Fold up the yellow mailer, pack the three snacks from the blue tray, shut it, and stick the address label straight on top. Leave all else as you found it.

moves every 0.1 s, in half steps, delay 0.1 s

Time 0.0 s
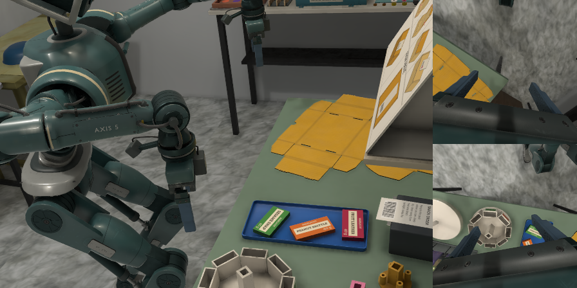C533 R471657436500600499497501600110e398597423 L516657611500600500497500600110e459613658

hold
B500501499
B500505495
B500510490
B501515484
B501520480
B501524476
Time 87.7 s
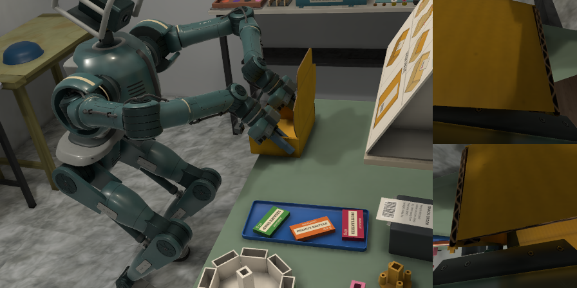C533 R531696532565571474538500593008e445637496 L549696580567572480538490592013e509645665

L503542506506494497508
hold
L503540506507494495500
hold
L503538506505494496500
L503526504499494497500
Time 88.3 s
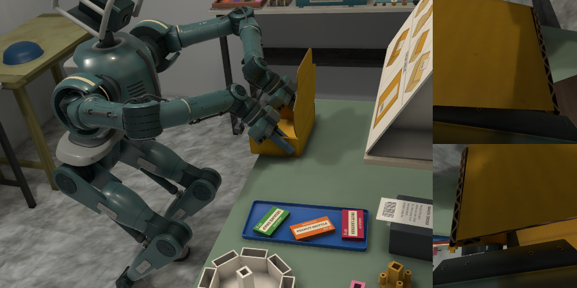C533 R531696532565571474538500593008e445637496 L549696580566572481539489592013e509645664

R500502500 L502514501491494500500
L501502498486494501500
L499494497486498501508
R492502502 L493492501491500500500
R484502505 L484494505496500500508
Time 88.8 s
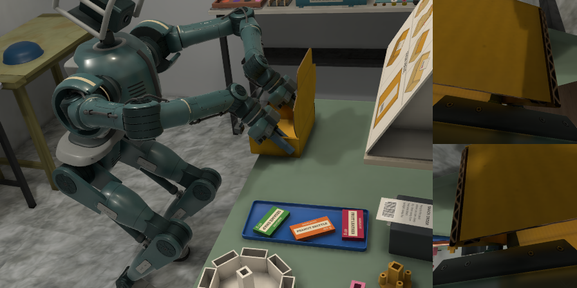C533 R531696532565572474538500593008e445637496 L549696579564573476536499593010e509646667

R480502507 L481496505
R483502506 L483498506500500500508
R489502503
L497500501
hold
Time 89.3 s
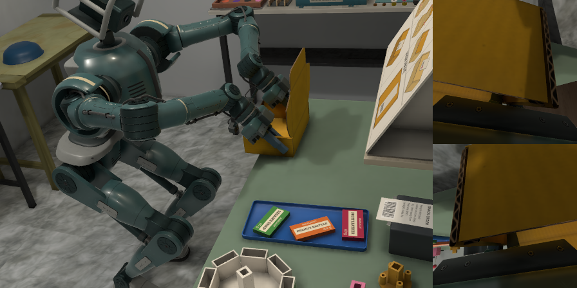C533 R527696533565572474538500593008e443636495 L545695581564572475536500593009e508646669

R500502500
hold
B503496500
B508490500
B513484500
B517479500
B521474501
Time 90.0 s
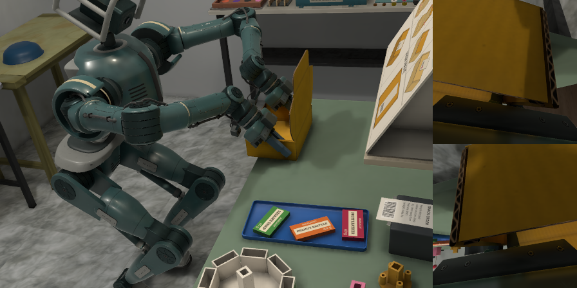C533 R529696529565571474538500593008e445636490 L546695576564572475536500593009e510646665

B525469501
B527467500
B527466500
B526467501
B525469501
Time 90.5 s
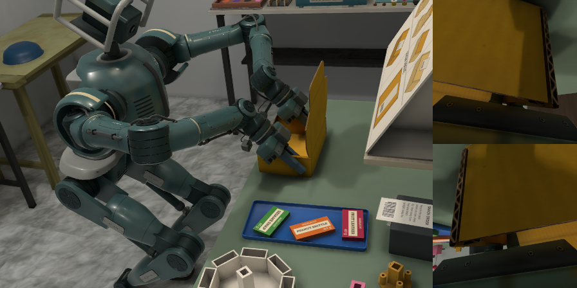C533 R536696506565571474538500593008e452636470 L554695553564572475536500593009e516646644

B523472500
B520476500
B516481500
B511487500
B505493500
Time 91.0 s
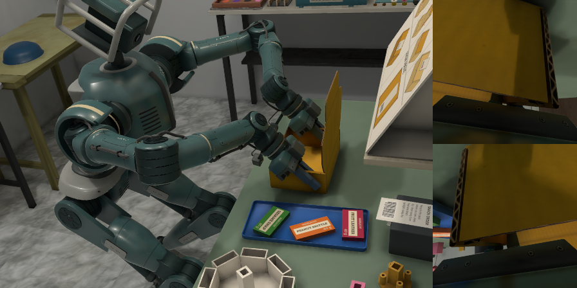C533 R542696489565571474538500593008e458636452 L559695537564572475536500593009e522646626

hold
hold
hold
hold
hold
R500500500500500500540 L500500500500500500521
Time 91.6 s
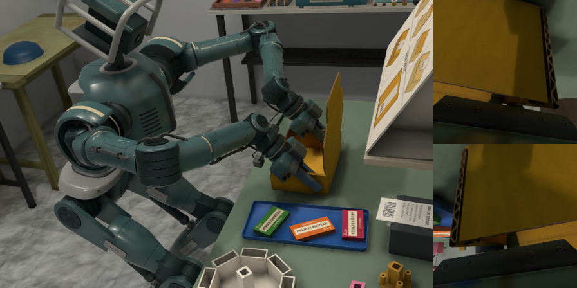C533 R542696488565572474538500593008e459636450 L560695536564572475536500593009e523646624

R500500500500500500540
R500500500500500500540
R500500500500500500540
hold
hold
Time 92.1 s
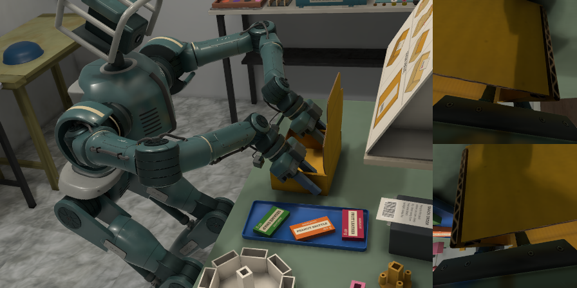C533 R542696488565572474538500593037e459636450 L560695536565572475536500593030e523646624

hold
hold
R488478505 L488480505
R465442513 L468442512
R454420513504504500500 L460420519498494503500
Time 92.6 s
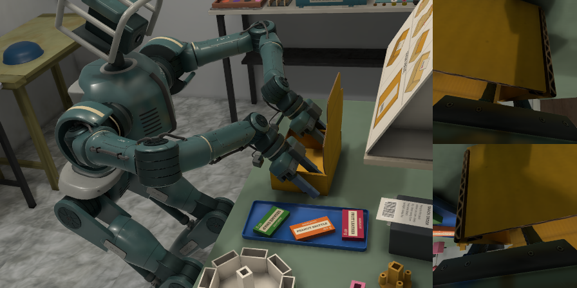C533 R541694489565572474538500593059e458635449 L559694536564572475536500593030e523645625

R457426508511512501500 L467428523497486510500
R468444500518518505500 L482446524494478515500
R479462493522522506500 L492464523492472518500
R486476488525526505500 L500476521491470520500
R490482485525528505500 L504480518491472520500
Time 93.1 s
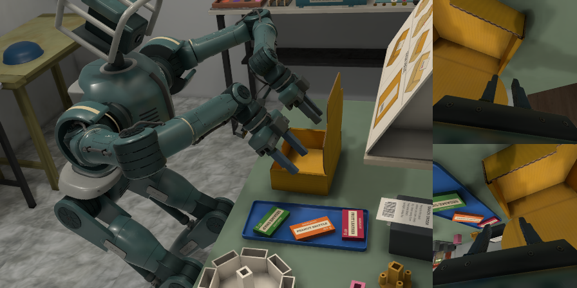C533 R531677490560576476549489587059e451627447 L551676542560578481521507598030e521637628

R488482484524528507500 L505480519491472520500
R486484483524526507500 L504482521492470518500
R485486482524528507500 L504484521492470518500
R485488482522528506500 L504482518492472518500
R485490482521528507500 L505482519491472520500
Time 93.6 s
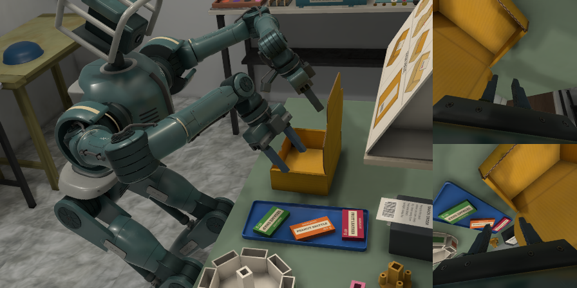C533 R527672486549585480571475566059e448627444 L552671548549587490491517598030e520635628

R484494480521530507500 L505482519491470520500
R482496479519530506500e488498493 L504482521492470518500
R482500479518530508500e488498493 L504482518492472518500
R484500480517530510500e490500494 L504482521491472520500
R484504480516530509500e493500496 L505482519491472520500
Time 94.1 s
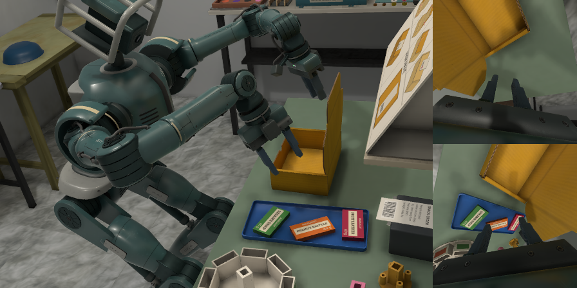C533 R523670480539591484587469538059e444627442 L554666553533594493460520590030e520633628

R483506481516532509500 L505482519492470518500
R483508481516532509500 L504482521494470519500
R484510480516532509500 L504484521494472519500
R486510481516532509500 L504482518492472518500
R486512481513532510500 L504482518491470520500
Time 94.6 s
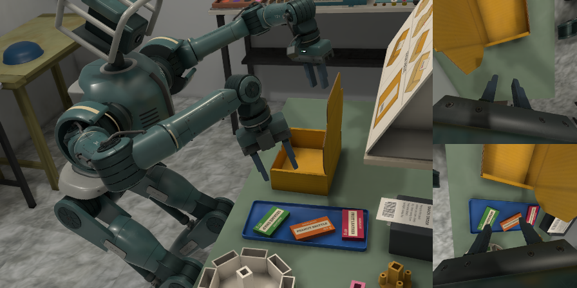C533 R518672475526596489596474505059e442628440 L555661559517598493434516573030e520632629

R486516481510532510500 L504482521491472520500
R485516482512532511500 L504482521492472518500e495490509
R485516482512532511500 L505482519492470518500e491482511
R488518484510534510500 L505482519492470518500e492484509
R489520487508534511500 L504482521492472518500e495492509
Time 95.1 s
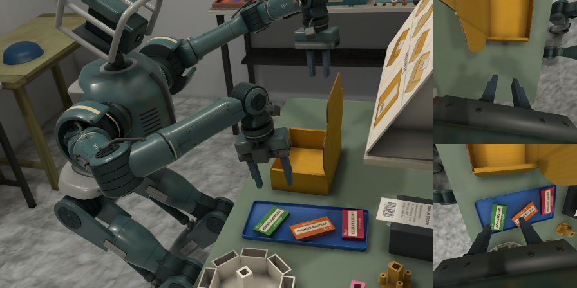C533 R514676470514599494595485472059e441631439 L556656564501599487414507550030e519630630

R489522487508532511500 L503486515492478514500e498500508
R489524487508534511500 L501494507496490507500e497498505
R491536491508528511500 L500500500
R497554494504520509500
R497552496502512505500
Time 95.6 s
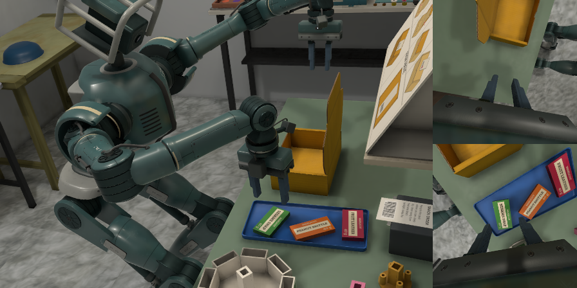C533 R511683466502600499582498443059e441634438 L557653567493598482407500536030e518629632

R498526499
hold
hold
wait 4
R498500499
hold
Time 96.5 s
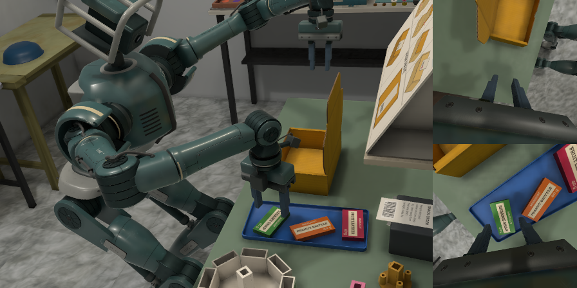C533 R510690466500600500579500439059e442636438 L557653567493598482407500536030e518629632

hold
hold
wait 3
R499524502
R499546502
R497548501
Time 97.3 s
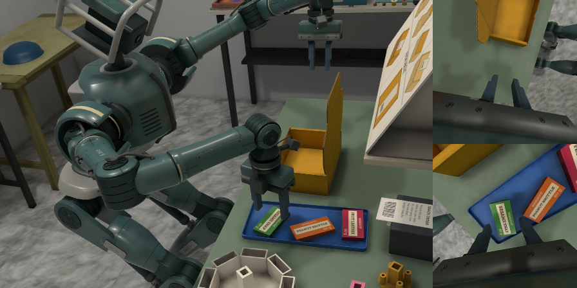C533 R510693466499600500579500439059e442637437 L557653567493598482407500536030e518629632

R500536500
R500518500
R500506500
hold
hold
R500500500500500500497
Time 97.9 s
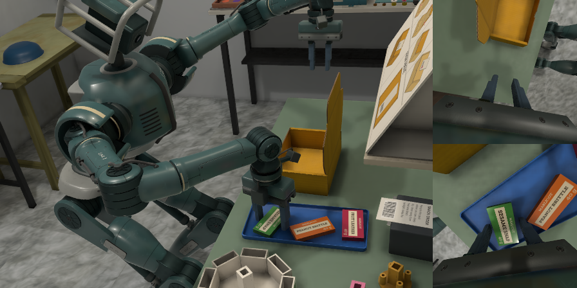C533 R510700466499600500579500439059e442641437 L557653567493598482407500536030e518629632

hold
R500500500500500500497
hold
R500500500500500500497
hold
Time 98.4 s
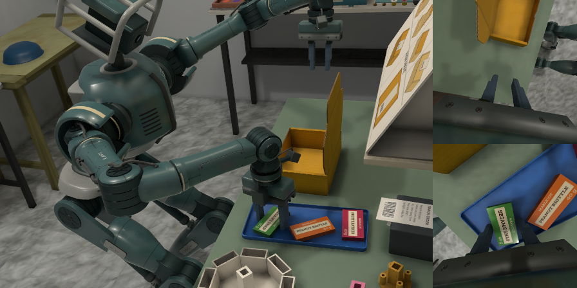C533 R510700466500600500579500439050e442641437 L557653567493598482407500536030e518629632

R500500500500500500497
hold
R500500500500500500497
hold
R500500500500500500497
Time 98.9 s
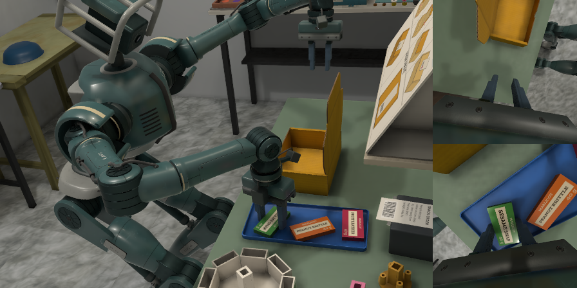C533 R510700466499600500579500439045e442641437 L557653567493598482407500536030e518629632

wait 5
R500462504e498478503
R502426513500498500500e504464509
R507414532500492500500e514460517
R512420552500488500500
R514428570500488500500
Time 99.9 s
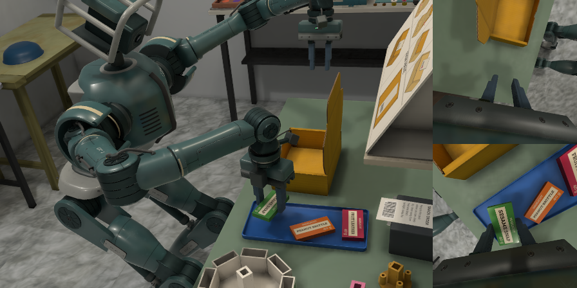C533 R511687470500600500581500441045e443634439 L557653567493598482407500537030e518629632

R516440582500488500500
R521456590500488500500
R525468594500488500500
R534486595500488500500
R542502592500488500500
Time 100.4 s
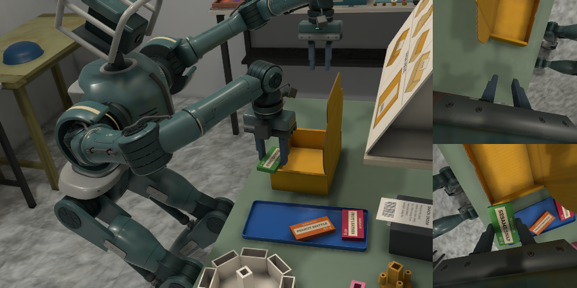C533 R516672492500600500587500451045e456626451 L557653567493598482407500536030e518629632

R551518586500488500500e557500571
R558530576501488498500
R558548560501488498500
R555566545500490500500
R539584520500494500500
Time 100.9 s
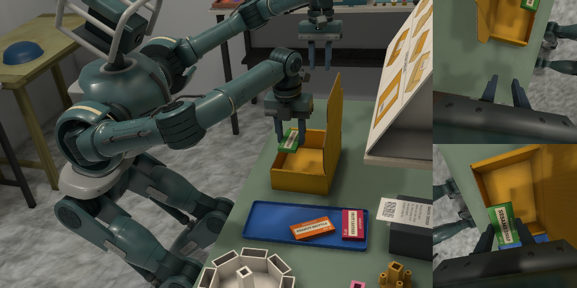C533 R531678515500600500592500462045e471628470 L557653567493598482407500536030e518629632

R524594502
R512578495
R505554498501500498500
R501526498
R499518497500500500497
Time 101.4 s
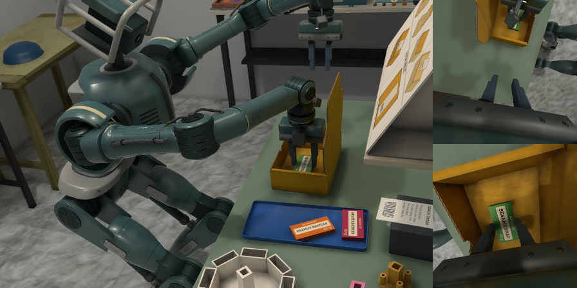C533 R537698517500600500593500464042e476639475 L557653567493598482407500537030e518629632

hold
R500518496498500499497
hold
R502518497500500500497
hold
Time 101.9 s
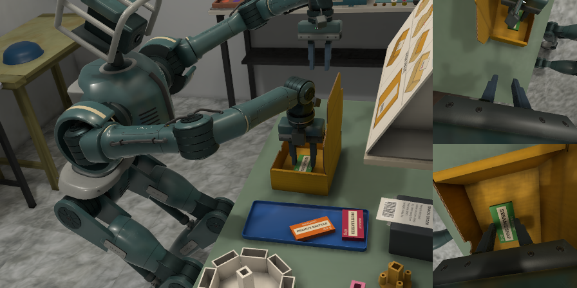C533 R537698517500600500593500464039e476639474 L556653567493598482407500536030e518629632

R503518495498500499497
R503502499500500500500
R503502499500500500497 L503502499
hold
R498502499500500500497
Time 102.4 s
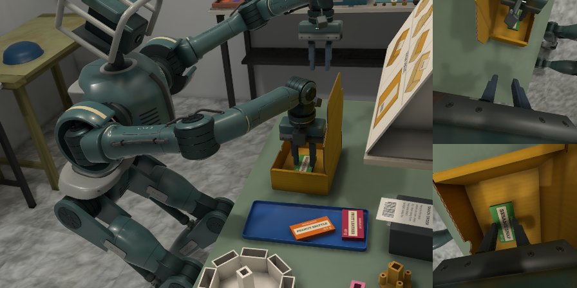C533 R537698517499600501593501464032e476639475 L557653567493598482407500536030e518629632

hold
R500502500500500500497
hold
R500502500500500500497
hold
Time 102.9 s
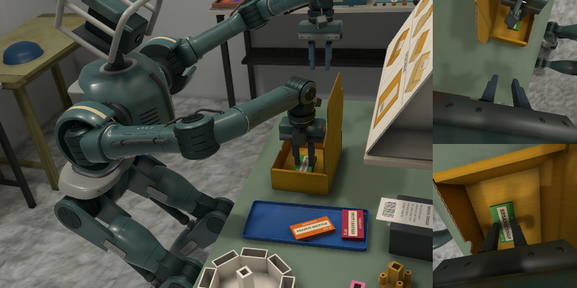C533 R537698518499600501593501464026e476639475 L557653567493598482407500536030e518629632

R501502498500500500497
hold
R500502500500500500497
hold
R500502500501500498497
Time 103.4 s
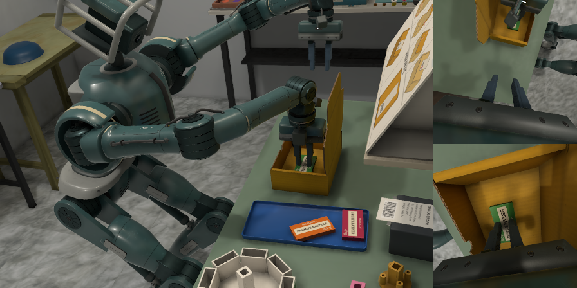C533 R537698517499600501593501464017e476639475 L557653567493598482407500536030e518629632

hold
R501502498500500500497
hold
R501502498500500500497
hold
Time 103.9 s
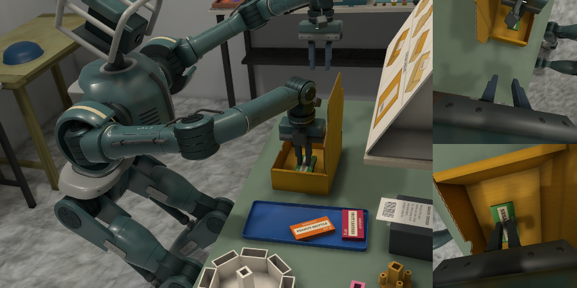C533 R537698518499600501593501465011e476639475 L557653567493598482407500536030e518629632

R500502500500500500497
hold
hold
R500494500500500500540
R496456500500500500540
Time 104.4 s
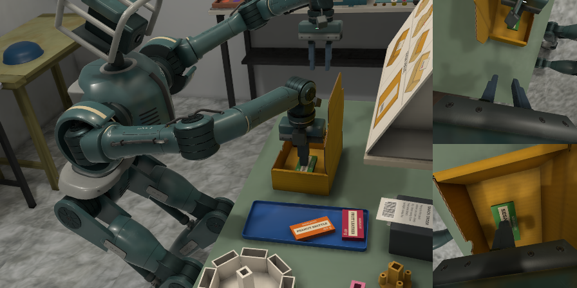C533 R537698518499600501593501465000e476639475 L557653567493598482407500536030e518629632

R488414500500502500540
R473402487500510500540
R459412470500520500534
R447430452500528500500
R441442437500534500500
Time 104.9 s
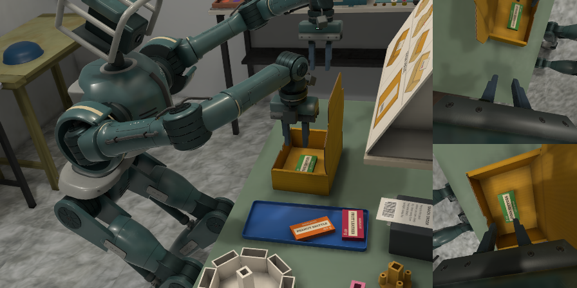C533 R533680516500600501591501459035e472629470 L557653567493598482407500536030e518629632

R446454421499536502500
R455464413499538502500
R470478405500538500500
R484490397500536500500e452496455
R505508397499536502500
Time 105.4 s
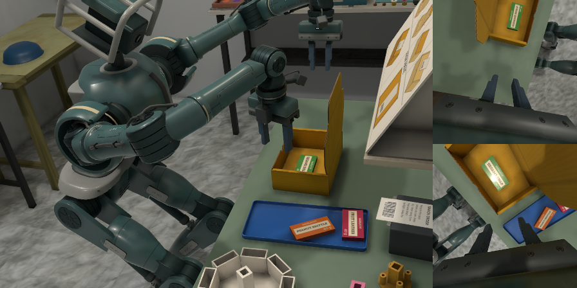C533 R518666493500600501570500429056e456624453 L557653567493598482407500536030e518629632

R519522401500538500500
R531536407500536500500
R539544414498536499500
R546556427498536499500
R549564438500534500500
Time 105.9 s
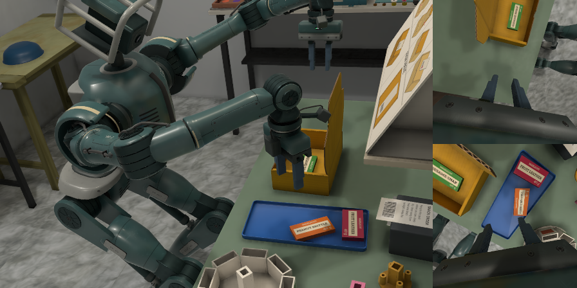C533 R523673466500600501541500409056e452628447 L557653567493598482407500536030e518629632

R536572461500524500500
R520572484498512499500
R509546496498504499500
hold
hold
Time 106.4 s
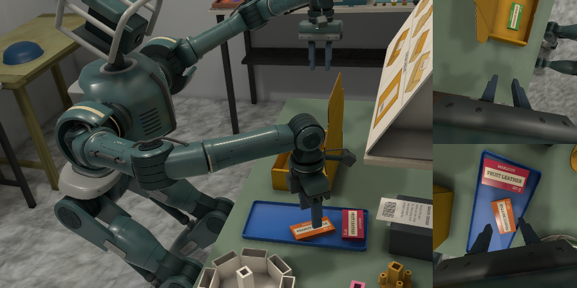C533 R531690456500600500523500403056e457637448 L557653567493598482407500536030e518629632

R500500500
hold
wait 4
R502524501500502500500
R504546500
R503548499
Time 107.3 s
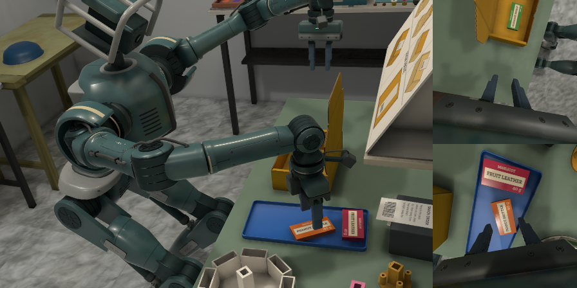C533 R531692457500600500523500403056e457638448 L557653567493598482407500536030e518629632

R502534501
R500520500
hold
R500500500
hold
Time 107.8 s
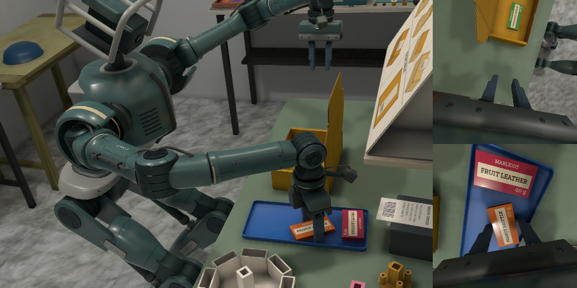C533 R532700457500600500522500403056e458641448 L557653567493598482407500536030e518629632

R500500500500500500497
hold
hold
R501500498500500500497
hold
R500500500500500500497
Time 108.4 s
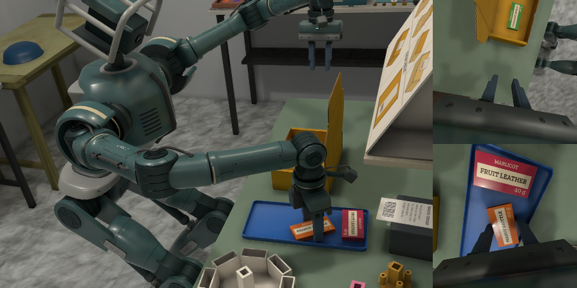C533 R532700456500600500522500403050e458641448 L557653567493598482407500536030e518629632

hold
R500500500500500500497
hold
R500500500500500500497
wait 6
R494462503500496500500
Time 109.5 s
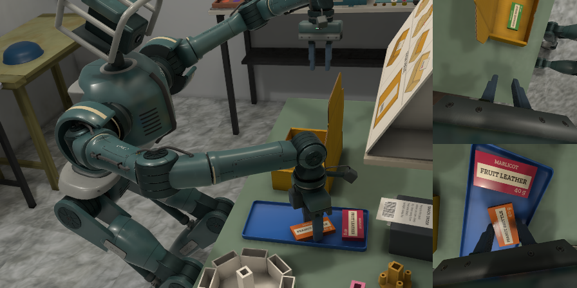C533 R532700456500600500522500403045e458641448 L557653567493598482407500536030e518629632

R487426511500490500500
R475410525500480500500e480452495
R464416539500470500500
R460422555500464500500
R460430567499464502500
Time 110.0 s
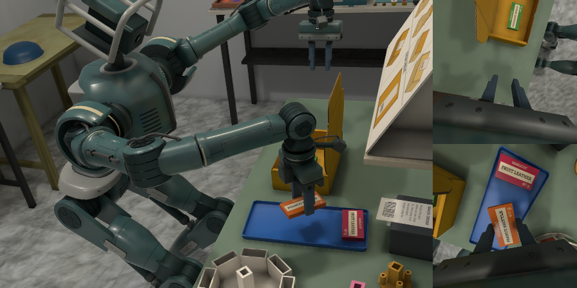C533 R527682462501600500537500407045e454632447 L557653567493598482407500536030e518629632

R466440577499464502500
R473450588500464500500
R483466596502464501500
R494480600501464503500
R510500600499464502500
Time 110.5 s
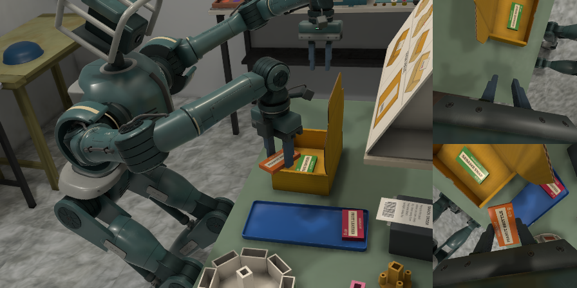C533 R519667484501600500567500425045e454625450 L557653567493598482407500536030e518629632

R523514598500464500500e548496554
R537530589500464500500e552506559
R549542580500466500500e554518563
R557556566502470501500
R558568551501476498500
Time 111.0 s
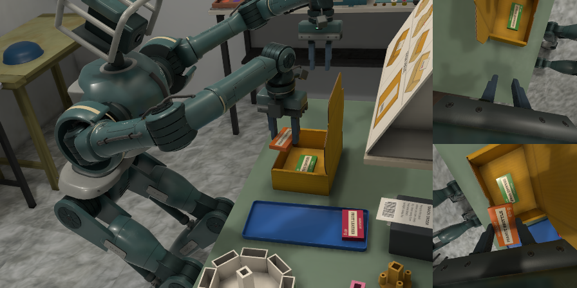C533 R526672510500600500588500452045e468625466 L557653567493598482407500537030e518629632

R548584529501486498500
R534592510501494498500
R519580499
R506554497
R501528498500500500500
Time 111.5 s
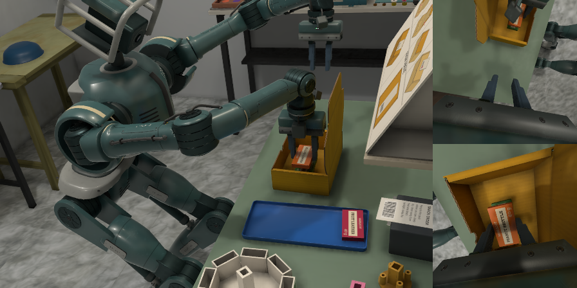C533 R537692517500600500593500464045e476637475 L557653567493598482407500536030e518629632

hold
hold
hold
R500500500500500500527
hold
hold
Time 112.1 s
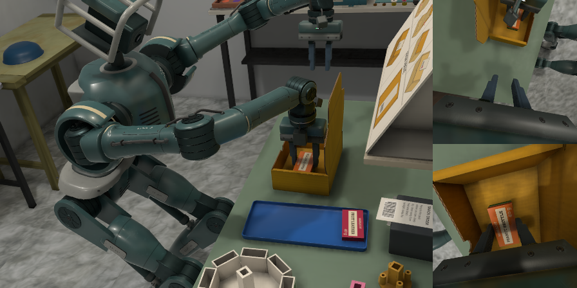C533 R537697517500600500593500464046e476639475 L557653567493598482407500536030e518629632

hold
hold
hold
R495476502
R489434503
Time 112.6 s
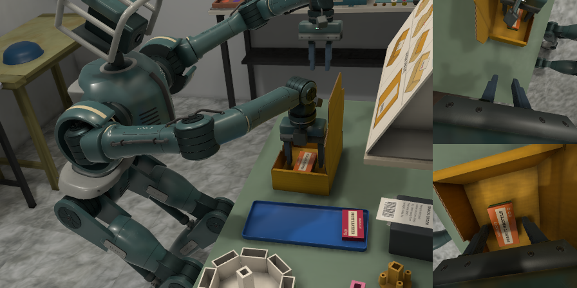C533 R537697517500600500593500464072e476639475 L557653567493598482407500536030e518629632

R482406499499504497500
R473404492500512496500
R469414478499522493500
R467426465499530490500
R469436453499532490500
